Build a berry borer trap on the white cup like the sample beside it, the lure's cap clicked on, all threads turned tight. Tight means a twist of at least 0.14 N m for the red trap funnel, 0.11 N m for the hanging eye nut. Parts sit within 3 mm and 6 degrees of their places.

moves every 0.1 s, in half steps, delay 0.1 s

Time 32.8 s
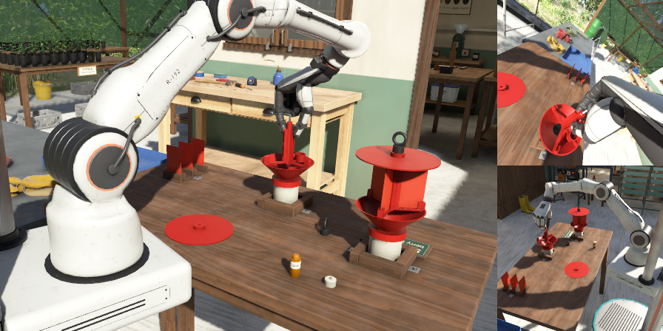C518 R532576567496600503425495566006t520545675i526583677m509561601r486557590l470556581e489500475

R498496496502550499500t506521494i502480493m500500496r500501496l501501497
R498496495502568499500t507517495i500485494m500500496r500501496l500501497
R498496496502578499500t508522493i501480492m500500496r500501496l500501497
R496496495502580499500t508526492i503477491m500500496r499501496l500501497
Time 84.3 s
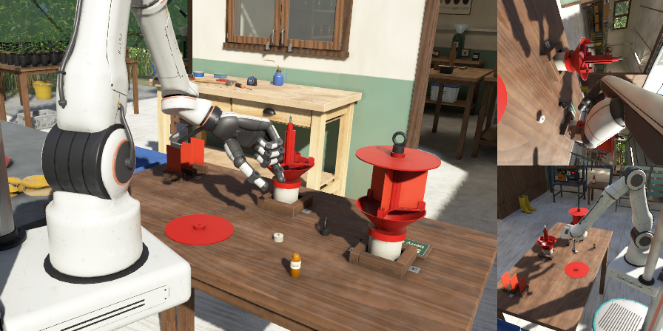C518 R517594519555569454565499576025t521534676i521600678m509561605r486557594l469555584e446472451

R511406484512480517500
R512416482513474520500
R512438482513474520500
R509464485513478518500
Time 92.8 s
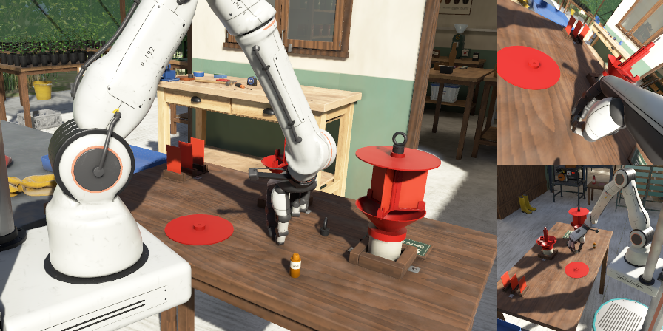C518 R524628511500600505485495599013t522546677i534578678m509582678r486557590l470556581e481481449

R500466496t502520494r500501496l500501497
R510450474500498500500m500490496r499501496l500501497
R520444445500496500500t501517495i498493497m500491496r499501496l500501497
R529446422501494502500t502519494i497492497m500490495r499501496l500501497
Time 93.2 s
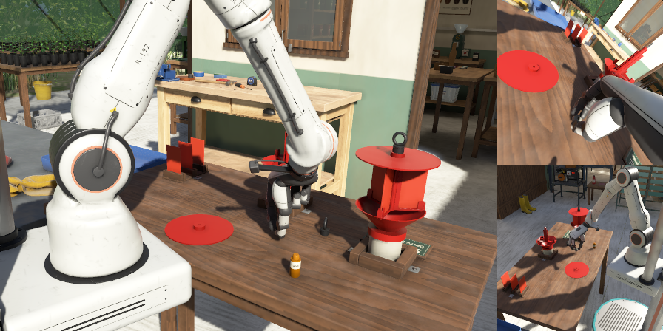C518 R525620507500600505484495599012t522547677i534577678m508583678r486558584l470558576e475477444

R534454408499492503500i497491497m500489495r500501497l500501497
R535458406498492501500r500502497l500501497
R531462416498492501500
R521472438496494502500
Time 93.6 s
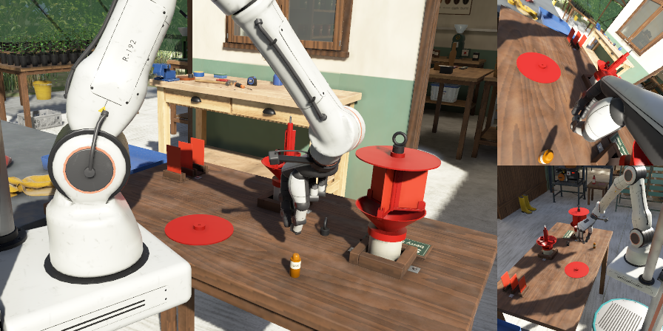C518 R532611491500600507480494598012t522547677i534578678m508583678r486559581l469559573e473475437

R514482459r499502499
R506492478496498502500
R503496492
hold
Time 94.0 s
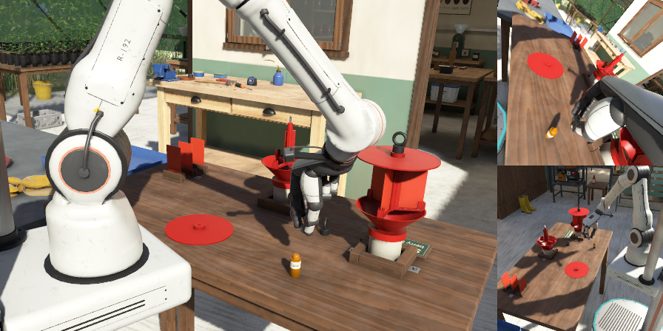C518 R535607481499600506477494597012t522547677i534578678m508583678r485561579l469560572e473475434

hold
hold
hold
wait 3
R488506483
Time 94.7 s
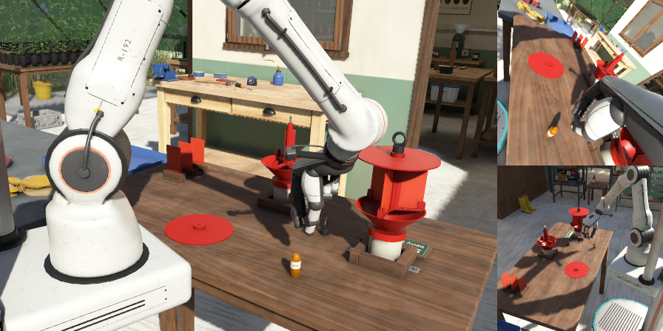C518 R535606481499600505477495597012t522547677i534578678m508583678r485561579l469560572e473475434

R477514468
R472518458
R472520458
R481522471
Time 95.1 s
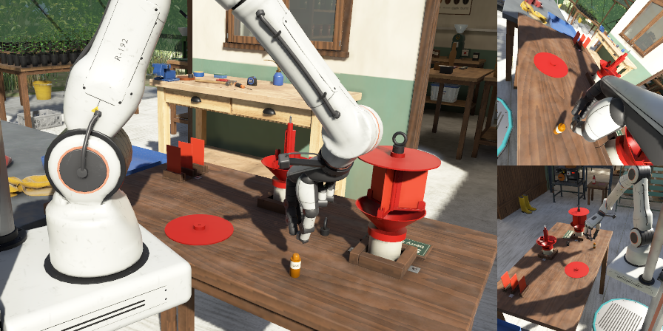C518 R532609475499600505477495597012t522547677i534578678m508583678r485561579l469560572e472475432

R490522487
R496522495
R499518498
R500514500
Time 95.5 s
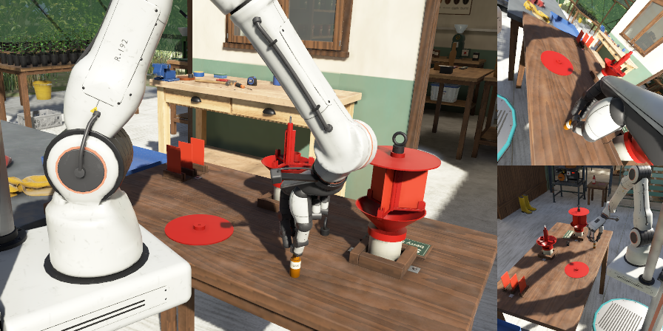C518 R529614471499600505477494597012t522547677i534578678m508583678r485561579l469560572e474475431

R500512500
R500508500
hold
hold
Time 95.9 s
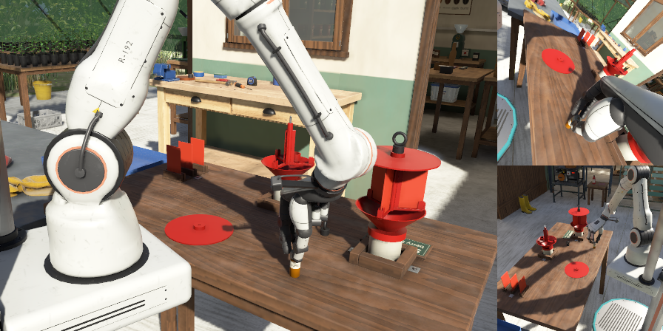C518 R529617471499600505477495597012t522547677i534578678m508583678r485561579l469560572e476476431

hold
hold
Rt501510498i499495498m500494498
Rt499500500i500499500m500499500
Rt500499500i500501500m500501500
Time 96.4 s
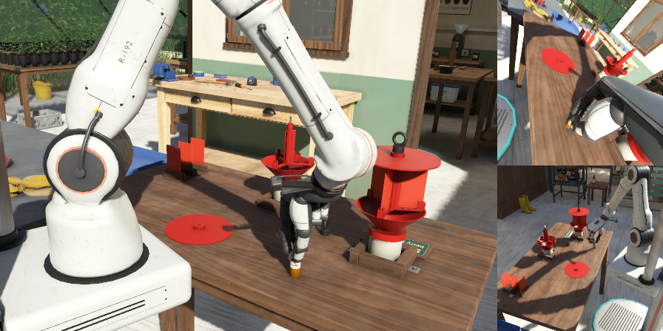C518 R529617471499600505477495597013t522546677i534578678m508583678r485561579l469560572e476476431

R497498499500498500500t500499500i500502500m500502500
Rt501499500i500503500m500502500
Rt501498500i500503500m500503500
R500498500t500492499i501514500m500509499r500498505l501498505
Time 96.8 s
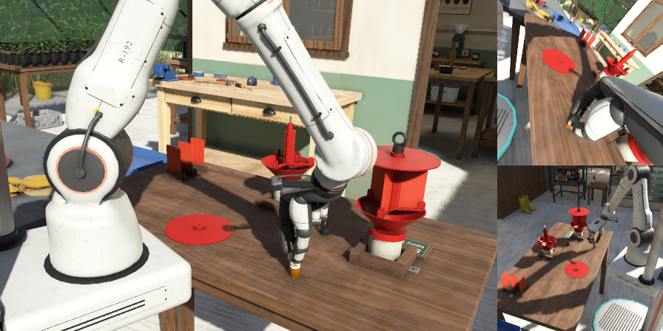C518 R529617471499600505476495597018t521544677i534580678m508585678r485561579l469560572e476476431

R500494500t500491500i499515500m500511500l500498504
R500484500t500494500i499512500r500497510l501497508
R497472499500502500500t500499500r500499506l500499505
R496468502r500500505l500500504
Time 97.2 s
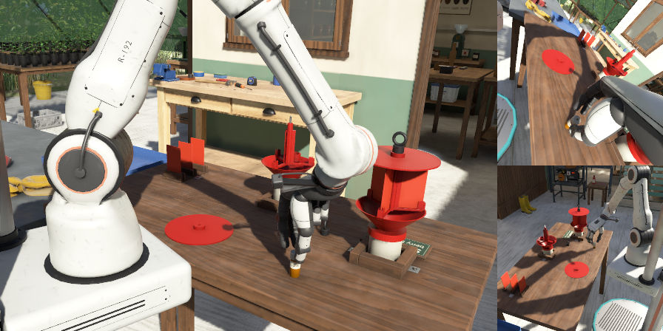C518 R529615472499600505476495597039t522536677i534595678m508596678r485559585l469557577e475476431

R496472506498500501500r500500503l501500502
R497484519496500500500r500500503l501500502
R498494529495500498500r500500503l501500502
R496502530495500498500r500499502l501500502
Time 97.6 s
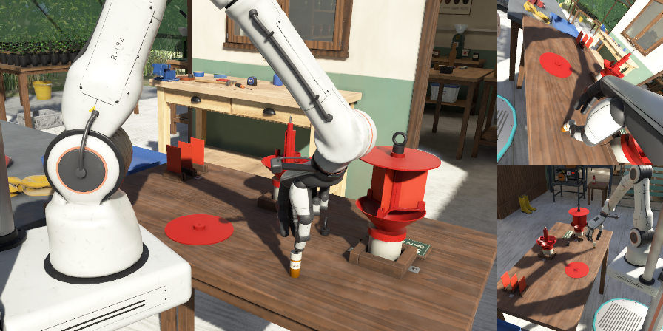C518 R529610473499600504477496597039t522536677i533596678m508596678r486558591l469556582e470474432

R497508523495500498500r500499502
R499514512l501499501
R499518503
R499520498l500499501
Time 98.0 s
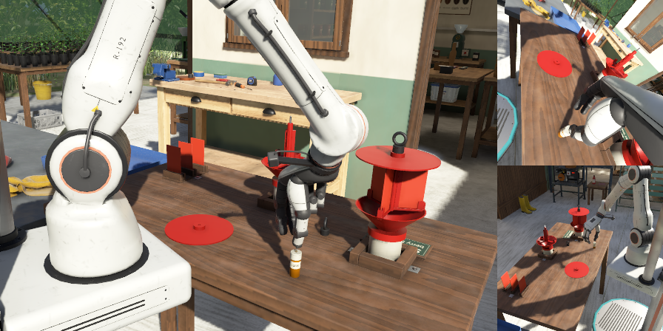C518 R528612478500600499476501597039t522536677i533596678m508596678r486557594l470556584e470474434

R499520498
R497520499
R497530499
R497536499
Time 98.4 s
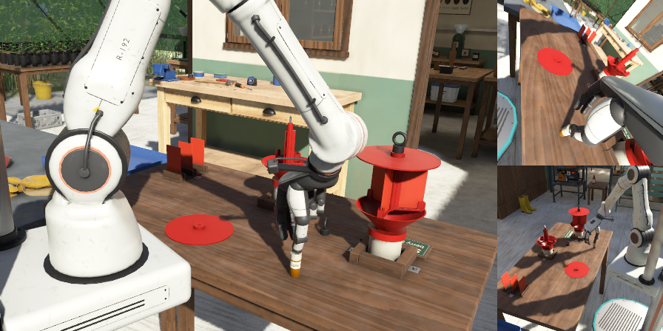C518 R528615478500600499477501597038t522537676i533596678m508596678r486557594l469555585e472475435

R496544500t499499501
R494550501t498498502
R494554501t497497502
R494556501
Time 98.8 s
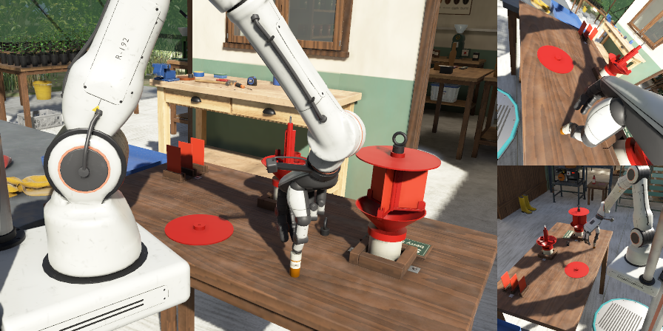C518 R529615478501600496478504597036t523539675i533596678m508596678r486557594l469555585e472475435

R503502503500500500500t496494503i500502500m500502500
hold
Rt498495502
R498502496t501500500
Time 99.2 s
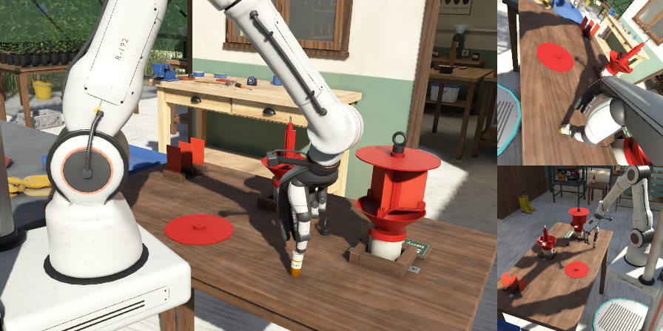C518 R530615478502600492478508597043t520534678i533598678m508598678r486557594l469555585e471475436

Rt502501499
R497498499t502502499
R497494499t502501499
R499488498t501501499
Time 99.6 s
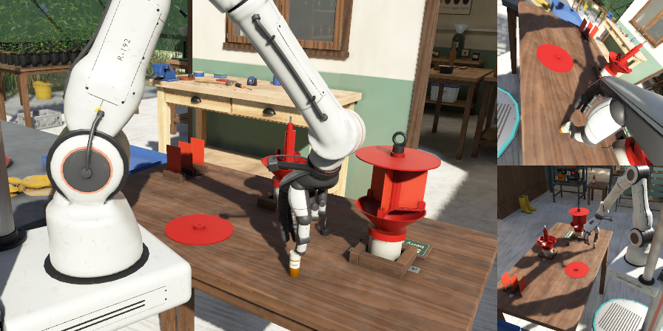C518 R530615478502600495478505597043t521534677i533598678m508598678r486557594l469555585e471475435

R499486498
R497484499503500501500
R492482497510498502500
R491482489515498504500
